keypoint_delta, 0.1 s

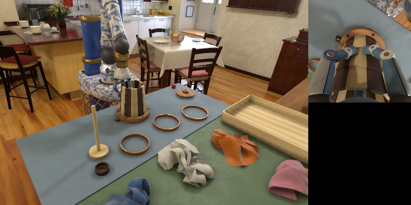R -149 480 949, 0 100 -5, 79 4 62, 17, tips 0 -16 147, 14 7 147, -15 9 148. Base. Camera 598, 2 49 87, 100 -4 0

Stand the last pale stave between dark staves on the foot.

R500500500482499486518501514t500487497i509507498m485509502 B500500500
